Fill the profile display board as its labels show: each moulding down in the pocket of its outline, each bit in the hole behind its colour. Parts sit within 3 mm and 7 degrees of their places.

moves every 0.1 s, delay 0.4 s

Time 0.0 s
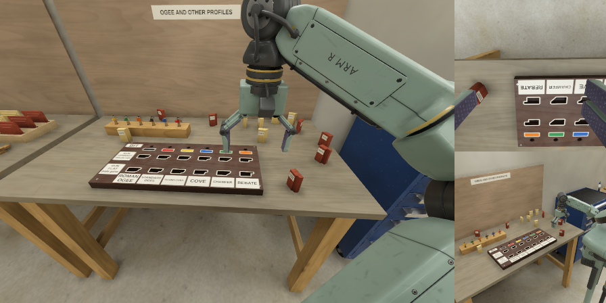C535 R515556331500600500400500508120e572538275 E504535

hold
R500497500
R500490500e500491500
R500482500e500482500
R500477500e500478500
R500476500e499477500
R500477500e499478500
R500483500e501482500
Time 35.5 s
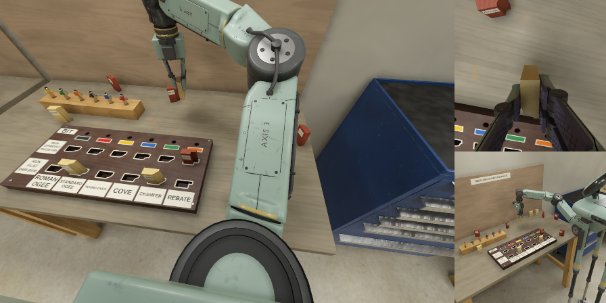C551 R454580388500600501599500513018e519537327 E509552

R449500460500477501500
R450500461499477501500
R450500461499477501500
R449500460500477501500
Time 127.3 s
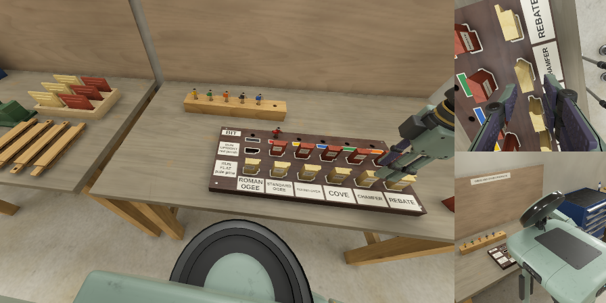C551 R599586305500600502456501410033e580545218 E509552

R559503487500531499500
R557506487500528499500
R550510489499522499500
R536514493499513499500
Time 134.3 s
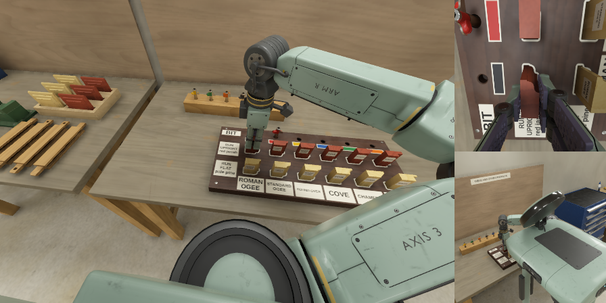C551 R519599338501600501487501401018e581542272 E509552

hold
hold
R500500500500500500510
R500500500500500500509
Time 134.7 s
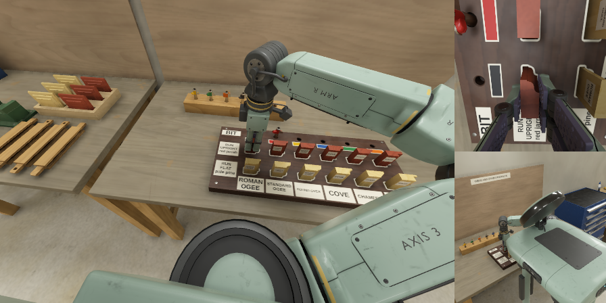C551 R519601338501600501487501401018e581543272 E509552

hold
hold
R500492500500500500525e501501500
R500479500
R500470501
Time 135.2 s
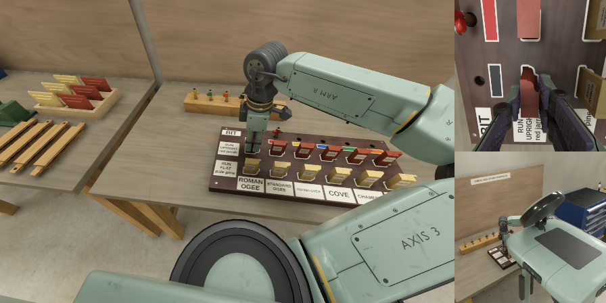C551 R519601338501600501487501401023e581543272 E509552

R500467501
R502475509500495500500
R505487524500487500500
R508497536500477500500
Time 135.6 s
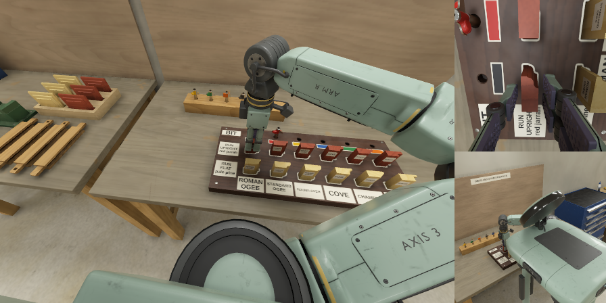C551 R519597338501600501487501401035e581542272 E509552

R509500544500465500500
R509501546500459499500
R510501549500455499500
R510501549500455499500
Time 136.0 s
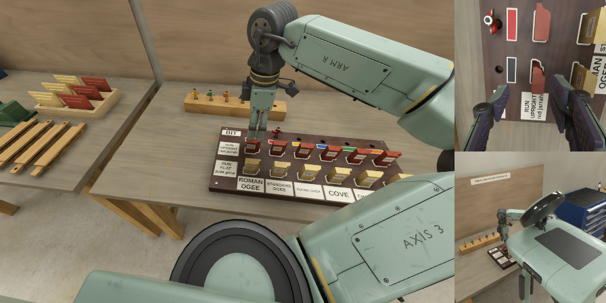C551 R520586343500600501496501400052e579539275 E509552

R510500549500456499500
R510500547501457499500e479501529
R509501547501458500500e477499528
R509500543501466499500
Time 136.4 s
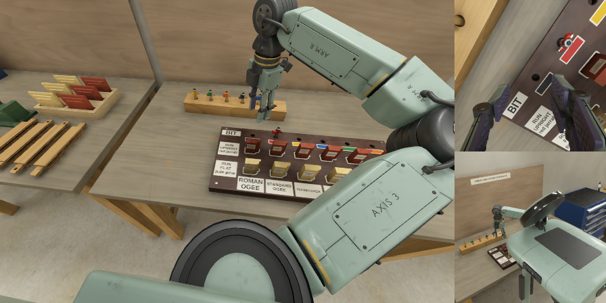C551 R524586362500600500552501415052e575546290 E509552

R508501538501477499500
R505502526501489500500
R503501512
R501500503502499499500
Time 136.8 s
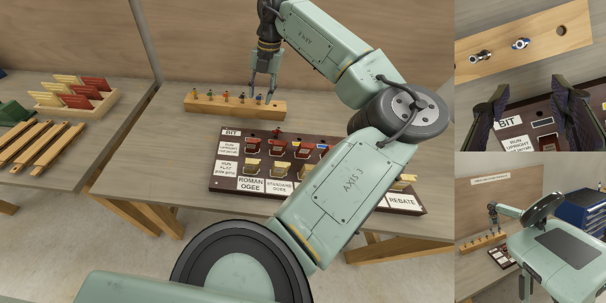C551 R529586383499600499593501463052e566548304 E509552

R500500500
hold
hold
R501509500499500500500
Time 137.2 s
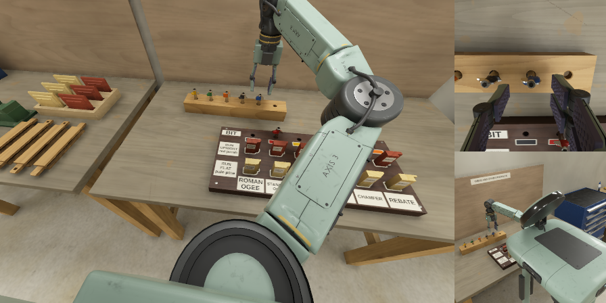C551 R531587394499600499599501485052e558550312 E509552

R501518500
R501523501
R500522501
R499517500
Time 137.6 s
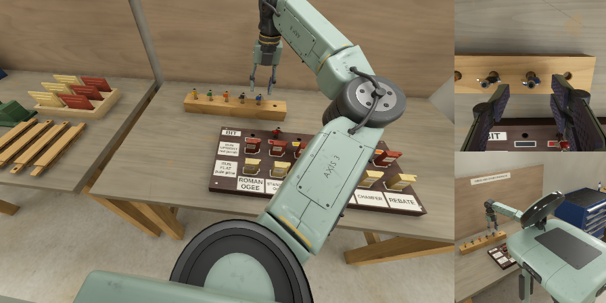C551 R531587395500600501599500485052e559549312 E509552

R500512500500500500460
R500506500500500500460
R500502500500500500460
R500500500500500500460
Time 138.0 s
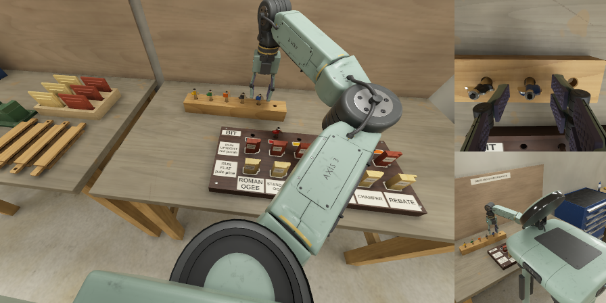C551 R531595395500600500599500485052e560554312 E509552

R500500500500500500464
hold
hold
R500487500
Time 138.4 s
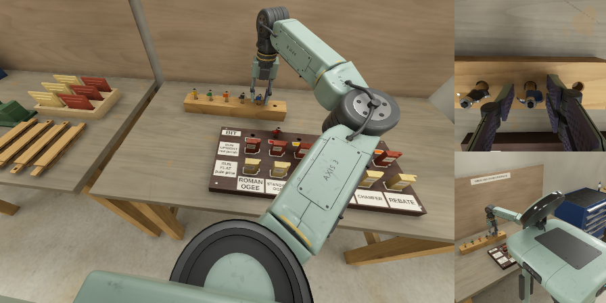C551 R531599395500600500599500485036e561555312 E509552

R501474499
R504466495
R510467490
R523477480
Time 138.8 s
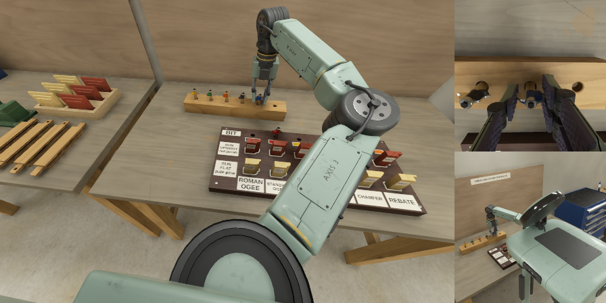C551 R531599395500600500599500485029e561555312 E509552

R535488469
R544496462
R546499459
R546501458499499499500e527496454
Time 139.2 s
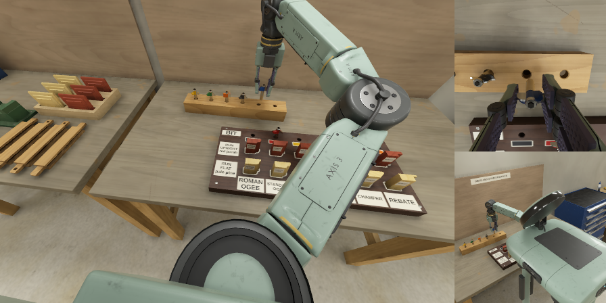C551 R533586393500600500599500485029e560549310 E509552

R548501458e523492451
R547504459
R545508460
R543515462
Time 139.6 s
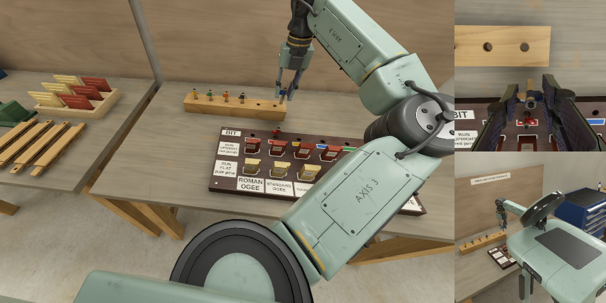C551 R550583377500600501599500485029e573548294 E509552

R538520466
R526524477
R514525488
R505519495499499499500
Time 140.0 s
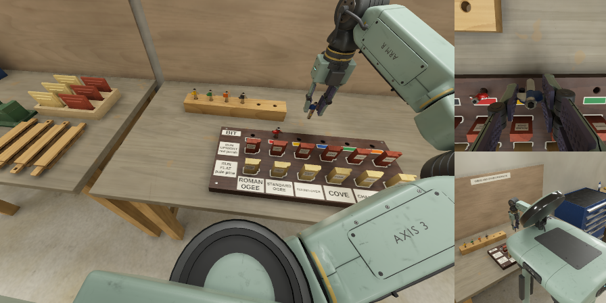C551 R571585359501600500599499486029e583548273 E509552

R501510499
hold
hold
hold
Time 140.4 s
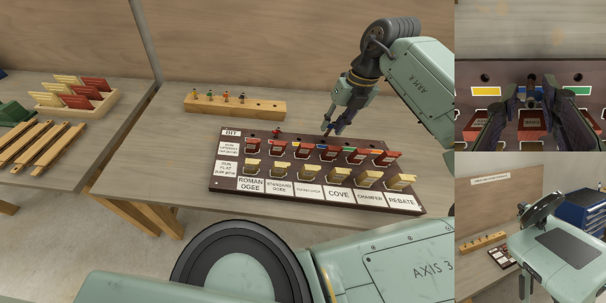C551 R583595348501600500599499486029e587554260 E509552

hold
R500500500
R500502501
R500504501
R500505500
R500505500
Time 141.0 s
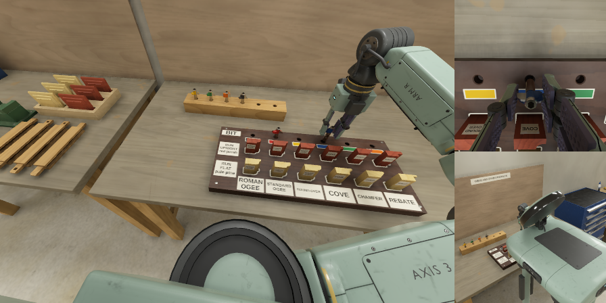C551 R583598348502600499599498487029e588555260 E509552

R500505500
R500505500
R500505500
R500505500
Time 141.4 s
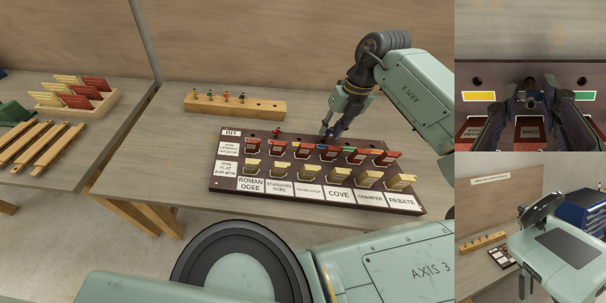C551 R583599348502600499599498487029e588555260 E509552

R500505500
R500505500
R500505500
R500505500
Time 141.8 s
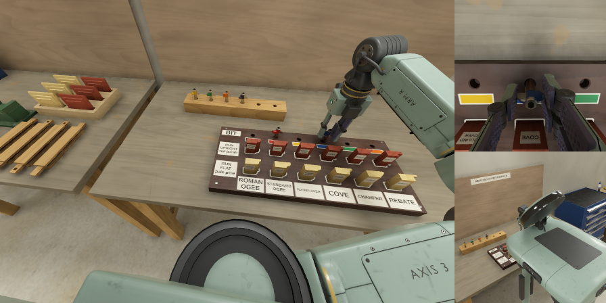C551 R583602348501600499599498487029e588557260 E509552

hold
hold
R500500500
hold
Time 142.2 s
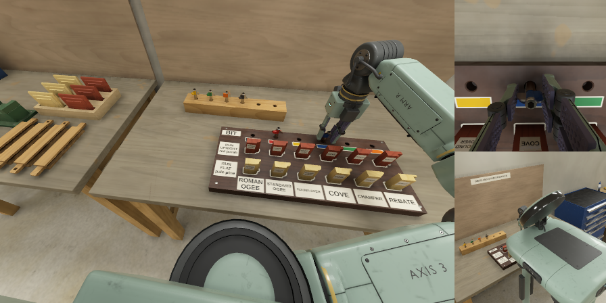C551 R583604348502600499599498487029e588558260 E509552

hold
hold
R500500500500500500510
R500500500500500500509
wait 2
R500495500500500500514
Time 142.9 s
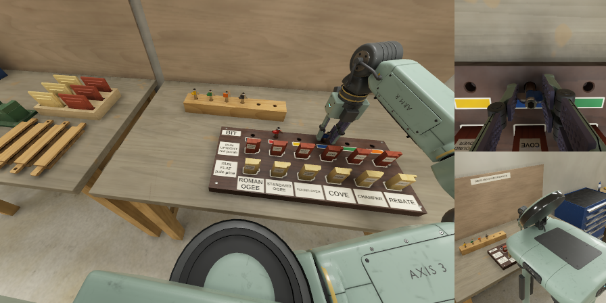C551 R583604348502600500599498487029e588558260 E509552

R499484500
R499473500
R499465500
R495468503
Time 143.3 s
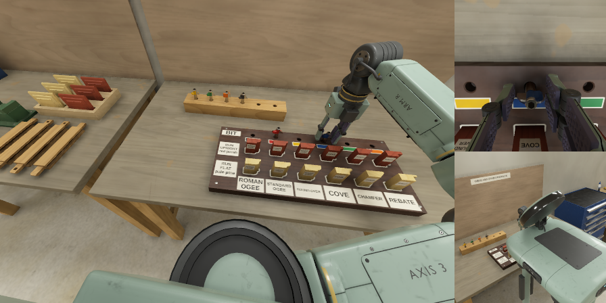C551 R583604348502600500599498487039e588558260 E509552

R485479511
R472490520
R459497529500501500500
R452500534
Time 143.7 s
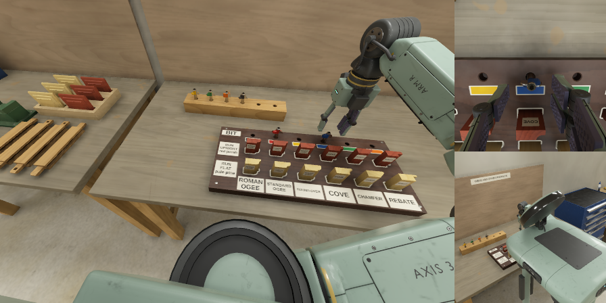C551 R582592348502600500599498487053e587553260 E509552

R448500537
R448499537501500501500
R448500537
R448500537501501501500
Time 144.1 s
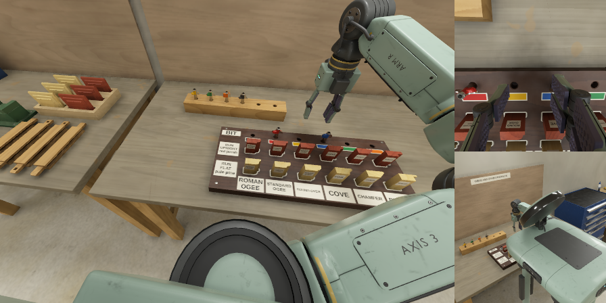C551 R568588358501600499599498486053e584548270 E509552

R447500537
R447500537
R450499536
R455499533501500501500
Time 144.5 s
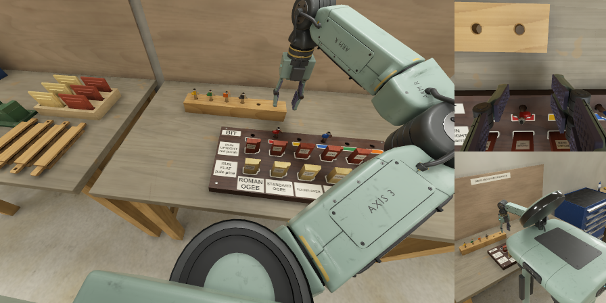C551 R546588375501600500599499486053e575546289 E509552

R464500526
R475500518
R489500508
hold
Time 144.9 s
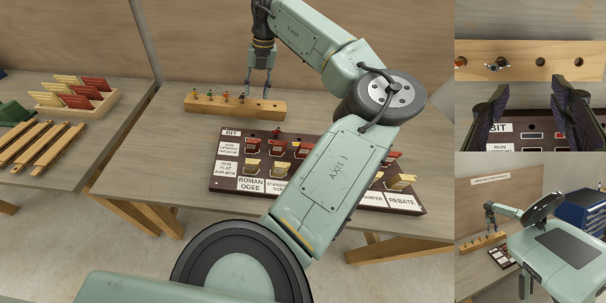C551 R523587391500600499599500485053e560545308 E509552

hold
hold
R501509501
R502517501
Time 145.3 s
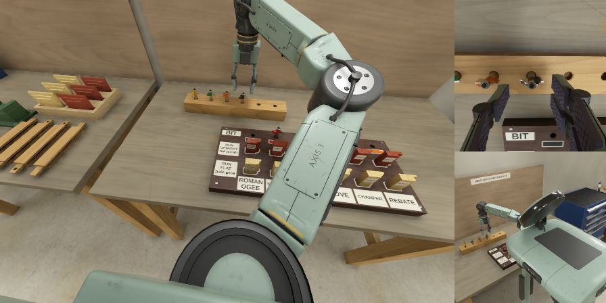C551 R515587397500600500599500485053e551546317 E509552

R501522501
R500521501
R500516500
R501511500500500500460
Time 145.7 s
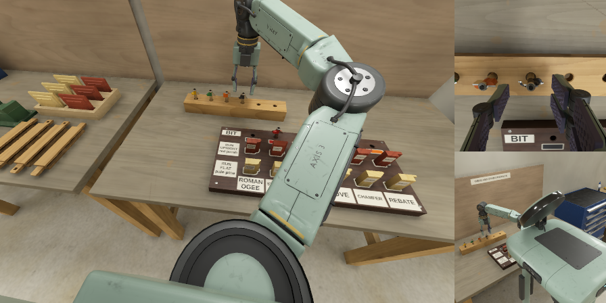C551 R515590397500600500599500485053e551546316 E509552

R500506500500500500460
R500503500500500500460
R500501500500500500460
R500500500500500500461
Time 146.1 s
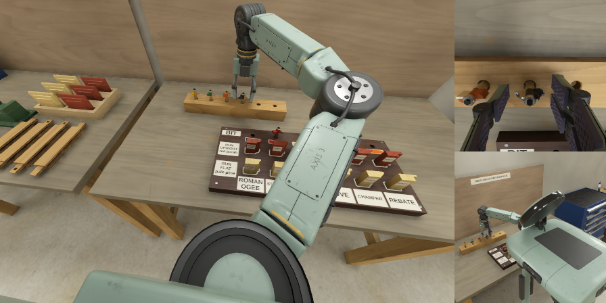C551 R515598397500600500599500485053e553550316 E509552

hold
hold
R500487500
R500474499
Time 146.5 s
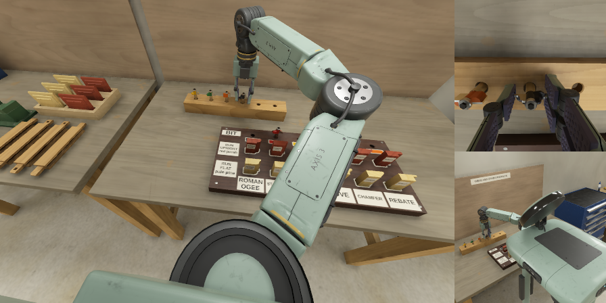C551 R515599397500600500599500485036e554551316 E509552

R500466493
R502467484500500499500
R506477468
R509488453e532493468
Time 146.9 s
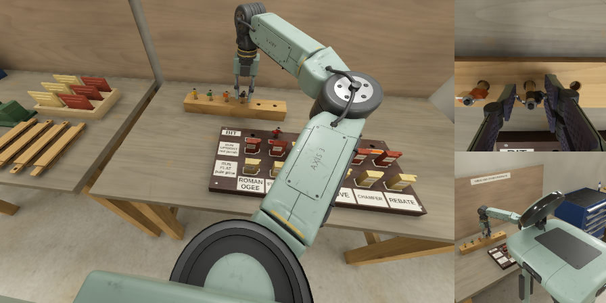C551 R515596397500600500599501485035e553550316 E509552

R511497444499499499500e536498462
R512504440
R510514443498499499500
R509522452
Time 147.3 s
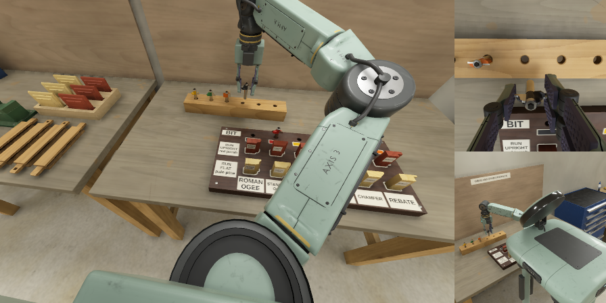C551 R517584387501600501599499485035e556543311 E509552

R506528469
R503528484499500500500
R501521495
R500512499
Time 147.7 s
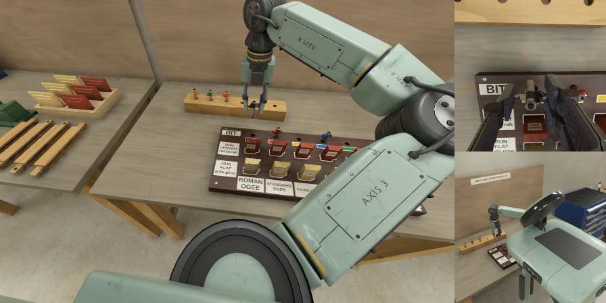C551 R521587363503600501599497486035e571543293 E509552

hold
R500501500
hold
hold
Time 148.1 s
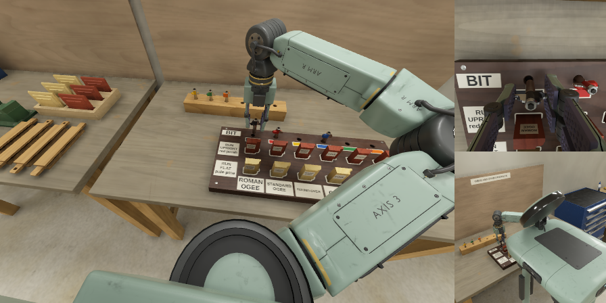C551 R522597356503600500599497486035e577547287 E509552

hold
R499502500500500501500
R499504500501500502500
R500505500
R500504500
R500505500
